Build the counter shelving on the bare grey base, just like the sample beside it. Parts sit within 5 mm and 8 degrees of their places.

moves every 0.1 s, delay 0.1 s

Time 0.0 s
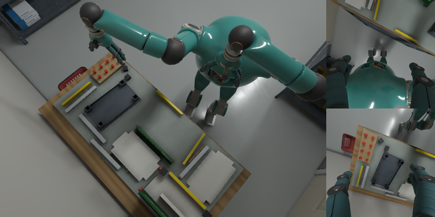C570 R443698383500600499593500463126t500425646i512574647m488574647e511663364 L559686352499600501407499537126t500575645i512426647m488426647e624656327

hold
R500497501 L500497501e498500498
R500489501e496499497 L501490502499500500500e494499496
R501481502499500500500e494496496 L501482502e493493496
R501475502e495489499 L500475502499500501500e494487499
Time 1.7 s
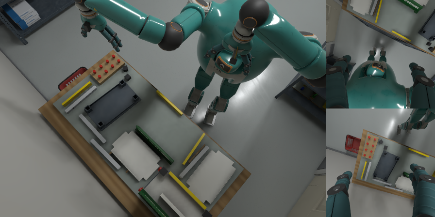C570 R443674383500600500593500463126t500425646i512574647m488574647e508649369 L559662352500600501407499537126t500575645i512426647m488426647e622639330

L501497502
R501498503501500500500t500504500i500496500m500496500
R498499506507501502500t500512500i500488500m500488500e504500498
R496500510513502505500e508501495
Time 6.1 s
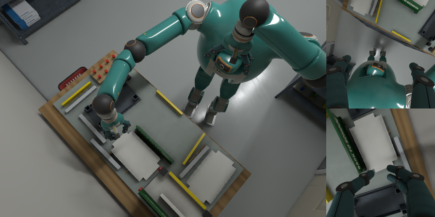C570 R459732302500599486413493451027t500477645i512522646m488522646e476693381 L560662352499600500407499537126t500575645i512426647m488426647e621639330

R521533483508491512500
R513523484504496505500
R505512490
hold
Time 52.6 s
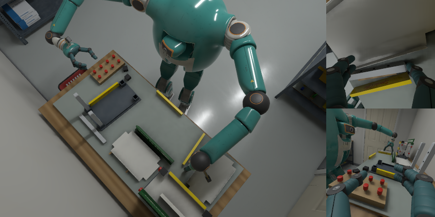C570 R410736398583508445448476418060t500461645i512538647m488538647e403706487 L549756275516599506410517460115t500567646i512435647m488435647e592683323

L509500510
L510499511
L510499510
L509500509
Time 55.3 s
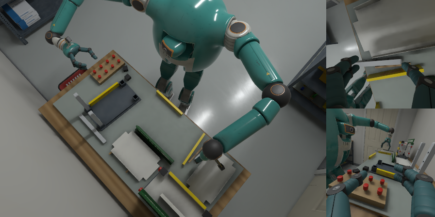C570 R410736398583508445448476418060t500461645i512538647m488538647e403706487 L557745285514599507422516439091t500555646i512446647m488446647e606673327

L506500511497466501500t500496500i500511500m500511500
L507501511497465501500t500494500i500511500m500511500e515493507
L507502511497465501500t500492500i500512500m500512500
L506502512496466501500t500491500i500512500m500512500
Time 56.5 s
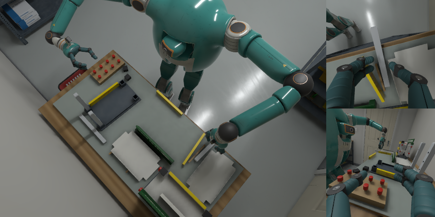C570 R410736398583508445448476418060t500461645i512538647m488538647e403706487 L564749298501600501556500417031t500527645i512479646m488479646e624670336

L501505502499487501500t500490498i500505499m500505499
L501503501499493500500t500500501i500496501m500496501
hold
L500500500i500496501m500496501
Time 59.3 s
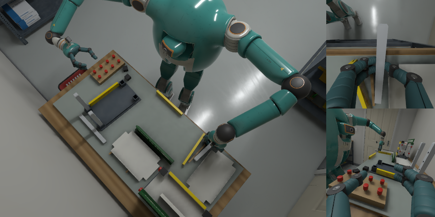C570 R410736398583508445448476418060t500461645i512538647m488538647e403706487 L565760298501600500568500427012t500514643i512485645m488485646e623673335

L500499500
L500498500
L500491500
L498483501
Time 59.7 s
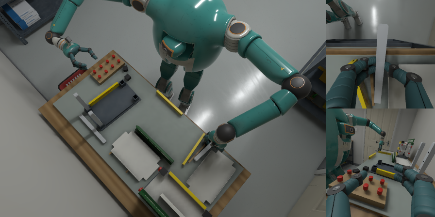C570 R410736398583508445448476418060t500461645i512538647m488538647e403706487 L565758298501600500569500427012t500514643i512485645m488485646e623673335

L490473505501499500500t500485493i500514494m500515494
L481467511504497499500t500487495i500512496m500513495
L469464518513491499500t500484493i500514494m500515494e476487491
L459466523522484499500t500481491i500516493m500517493
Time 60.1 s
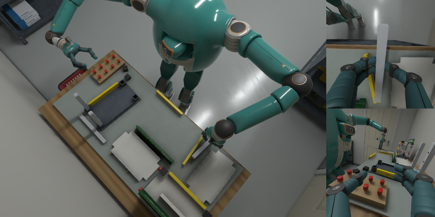C570 R410736398583508445448476418060t500461645i512538647m488538647e403706487 L557745303501600509573506432012t500514644i512485646m488485646e619668334

L454469525527481498500t500479489i500518492m500518492
L452474527529481498500
L450476528528481499500
L451480529527480499500
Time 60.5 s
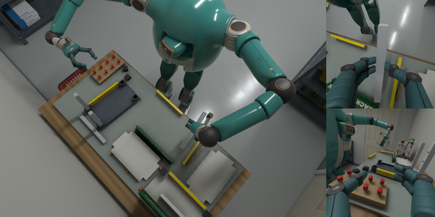C570 R410736398583508445448476418060t500461645i512538647m488538647e403706487 L536733316495588548589526462011t500514644i512485645m488485646e601669327

L450482529528480499500
L449484530528480499500
L449487530527480499500
L448489531528480500500e482516495
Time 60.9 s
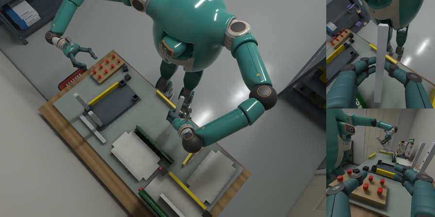C570 R410736398583508445448476418060t500461645i512538647m488538647e403706487 L513725329477562575595531503011t500514643i512485645m488485646e589676324

L449491532528480500500
L449493532527480499500
L449494533527480499500
L449496533527480500500
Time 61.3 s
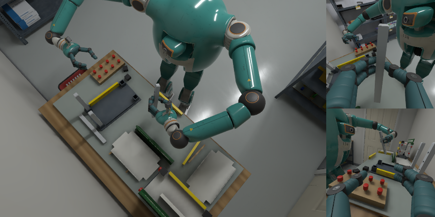C570 R410736398583508445448476418060t500461645i512538647m488538647e403706487 L490721343454529584589521541011t500514643i512485645m488485646e583684322

L454499530525482500500
L461501525521485500500
L472505518515488499500
L482507512510491499500
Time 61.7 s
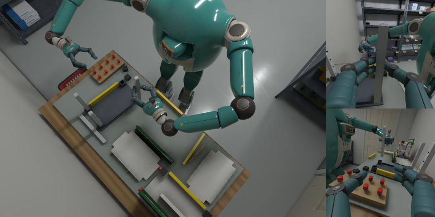C570 R410736398583508445448476418060t500461645i512538647m488538647e403706487 L473721354436504577577503564011t500514643i512485645m488485646e580696322

L491505507505495500500
hold
hold
hold
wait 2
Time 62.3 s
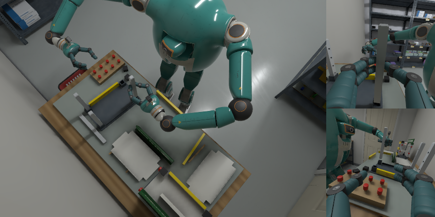C570 R410736398583508445448476418060t500461645i512538647m488538647e403706487 L470722356433500574574500567011t500514643i512485645m488485646e580698322

hold
L500501500
L499502500501500500500
L499503501
L499504501500501499500
L498504501500501499500
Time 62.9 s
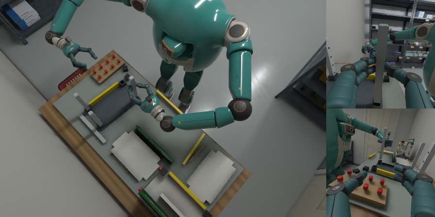C570 R410736398583508445448476418060t500461645i512538647m488538647e403706487 L470723356433500574574499567011t500514643i512485645m488485646e579699322

L498504501
L499504500
L500504500
L500505500
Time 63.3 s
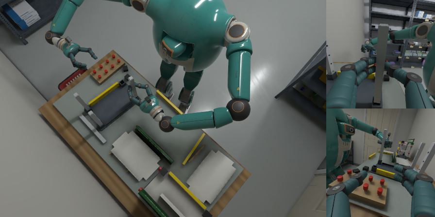C570 R410736398583508445448476418060t500461645i512538647m488538647e403706487 L470725356434500575575499566011t500514643i512485645m488485646e578700322

L500505500
L500505500
L500505500
L500507500
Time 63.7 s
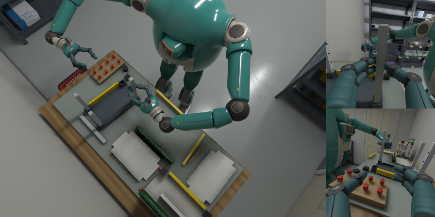C570 R410736398583508445448476418060t500461645i512538647m488538647e403706487 L470727356434500575575499566011t500514643i512485645m488485646e578701323

L500500500
hold
hold
L500500500
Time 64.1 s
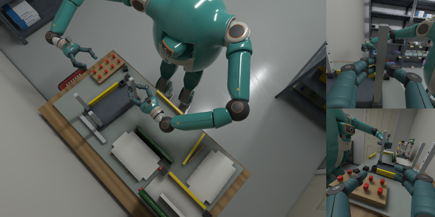C570 R410736398583508445448476418060t500461645i512538647m488538647e403706487 L470727356434500575575499566011t500514643i512486645m488485646e578701323

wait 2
Lt500480490m500519491
L500502500
L500504500
L500506500
L500508500
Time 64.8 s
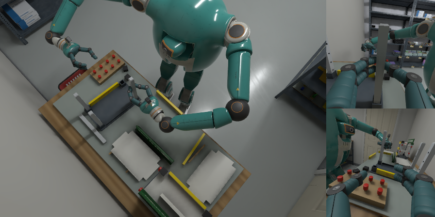C570 R410736398583508445448476418060t500461645i512538647m488538647e403706487 L470727356434500575575499566011t500514644i512486645m488485646e578702323

L500500500500500500500
hold
L500494500500501500500
hold
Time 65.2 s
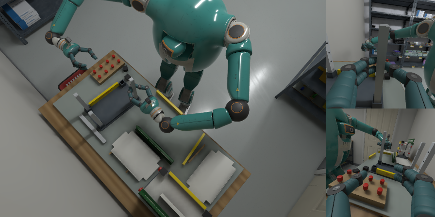C570 R410736398583508445448476418060t500461645i512538647m488538647e403706487 L469727356434500575575499566011t500514644i512486645m488485645e578702323

hold
hold
hold
L500501500
L500503500501500499500
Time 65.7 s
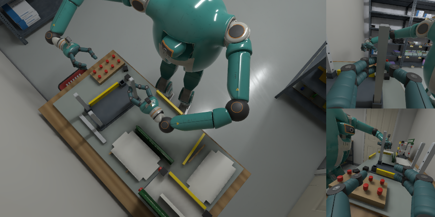C570 R410736398583508445448476418060t500461645i512538647m488538647e403706487 L469727356434500575575499566011t500514644i512486645m488485645e578702323

L500505500
L500507500
L500507500
L501506500
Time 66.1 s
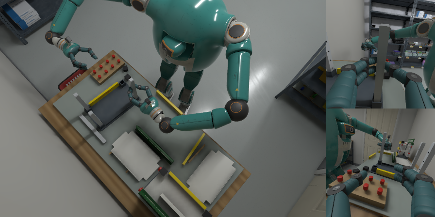C570 R410736398583508445448476418060t500461645i512538647m488538647e403706487 L469729356434500575575498566011t500514644i512486645m488485645e577703323

L501506501
L500506501
L500506500
L500506500
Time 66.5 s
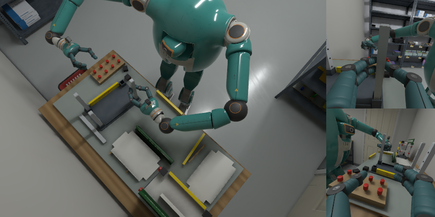C570 R410736398583508445448476418060t500461645i512538647m488538647e403706487 L469731356434500575575498566011t500514644i512486645m488485645e577704323

L500504500
hold
hold
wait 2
R498500499499496503500t500505500i500495500m500495500 L500501501499500501500t500485493i500512495m500513495
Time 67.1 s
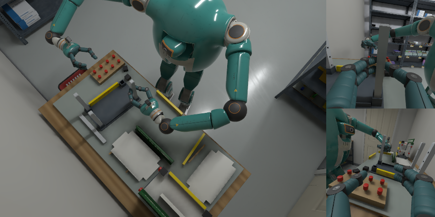C570 R410736398583508445448476418060t500461645i512538647m488538647e403706487 L469732356434500575575498566011t500514644i512486645m488485645e577705323

R495502497499492505500t500512500i500488500m500488500 Lt500496498i500504499m500504499
R494508494498487508500t500512500i500488500m500488500 Lt500501500i500499500m500499500
R495514492497484511500t500512500i500488500m500488500 L500500499t500502500i500498500m500498500
R497515491497483512500t500503499i500497499m500497499 Lt500502500i500497500m500497500
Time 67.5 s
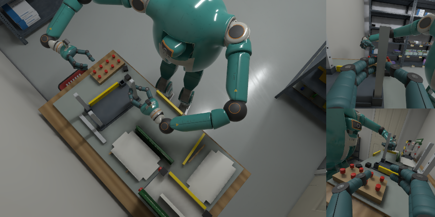C570 R408740396590517460467468411035t500474645i512526647m488526647e401712477 L469733356434501575575499566016t500517644i512484645m488484646e577705323

R499514493497485511500t500511497i500490498m500491498 L501499499
R500511495498489508500t500501500i500498500m500499500 L504499497m500499500
R501508497499493505500t500510497i500492498m500492498 L507499492i500499500m500499500
R501504499499496503500t500499502i500500501m500499501 L512500486501500499500t500501500i500498500m500499500
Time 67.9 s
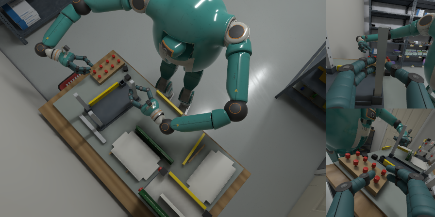C570 R408745394593527475486463408023t500480644i512520646m488520646e400715466 L471732355434500575575499566019t500518644i512482645m488482646e578704323

Rt500504499i500496499m500496499 L518501481500500500500t500502501i500498501m500498501
Rt500496502i500502501m500502501 L529501477495500501500t500503501i500498501
L541501475489500502500i500498501
Rm500502501 L551501478486500503500m500499500
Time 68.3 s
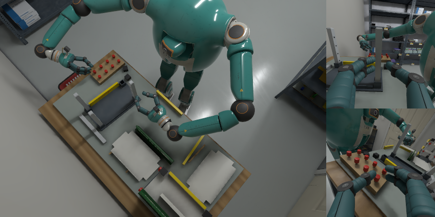C570 R408745394593528477488462408022t500480645i512519646m488519646e400715466 L483733345433506574575505566023t500521645i512480646m488480647e588701322

L557503484484500504500
L560503489484500504500t500501500
L559503493484500504500
L555504496485500504500
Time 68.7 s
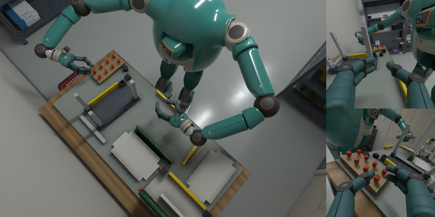C570 R408745394593528476488462408024t500479645i512520646m488520646e400715466 L509734339432519571573525564025t500522645i512480647m488479646e610693326

L549504498487500503500
L538503500491500502500
L526502501494500501500
L514501501
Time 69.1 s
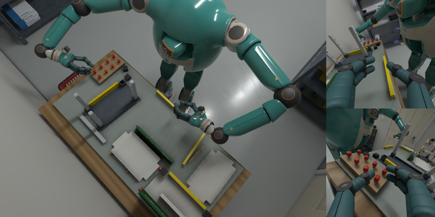C570 R408745394593528476488462408024t500479645i512520646m488520646e400715466 L526736339431527567572537559025t500522645i512480647m488479646e625688333

hold
L500501500500501500500
hold
hold
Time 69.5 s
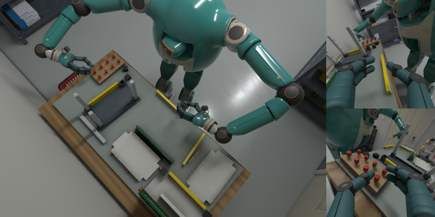C570 R408745394593528476488462408024t500479645i512520646m488520646e400715466 L527736339431528567572537559025t500522645i512480647m488479646e625687334

hold
hold
R503505501
R505510501
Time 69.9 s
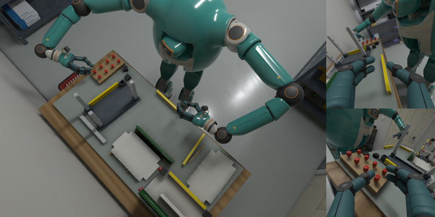C570 R409746394593528476488462408024t500479645i512520646m488520646e400715466 L527736339431528567572537559025t500522645i512480647m488479646e625687334

R507513501499500499500
R507512500
R505510500
R503507499
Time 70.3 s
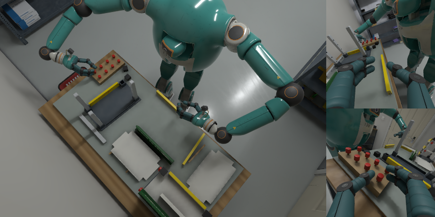C570 R411751395593527476488461409024t500479645i512520646m488520646e401718467 L527736339431528567572537559025t500522645i512480647m488479646e625687334

R502504499
hold
hold
hold
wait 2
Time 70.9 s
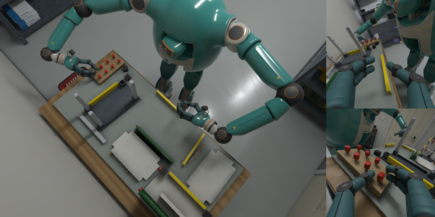C570 R412752394593527476488461409024t500479645i512520646m488520646e401718467 L527736339431528567572537559025t500522645i512480647m488479646e625687334

Rt500502500i500498500m500498500
R500500500501500500500t500505500i500496500m500496500
Ri500496500m500495500
R500500500500500500500t500505500i500496500m500495500
Rt500505500i500496500m500495500
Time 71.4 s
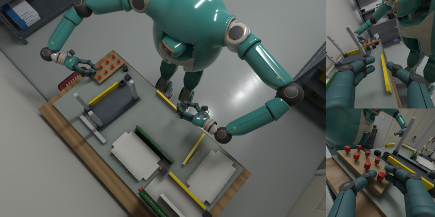C570 R412752394593527476488462408015t500484645i512516646m488515646e401718467 L527736339431528567572537559025t500522645i512480647m488479646e625687334

Rt500501500i500500501m500499500
Rt500504498i500497499m500497499
R500499500t500508496i500494497m500493497
R500494500t500512495i500491496m500490496
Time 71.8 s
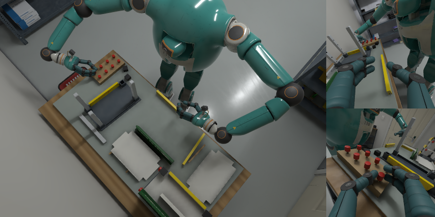C570 R412752394593527476488462408009t500487644i512512646m488514646e401718467 L527736339431528567572537559025t500522645i512480647m488479646e625687334

R500488500t500510496
R500479500m500489496
R502471500i500498500m500488496
R516469502
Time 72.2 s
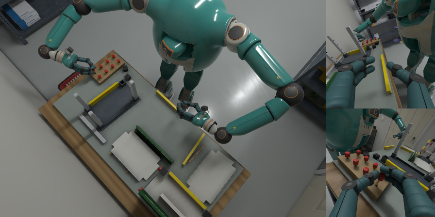C570 R412743394593527476488462408004t500489644i512506643m488514646e400713469 L527736339431528567572537559025t500522645i512480647m488479646e625687334

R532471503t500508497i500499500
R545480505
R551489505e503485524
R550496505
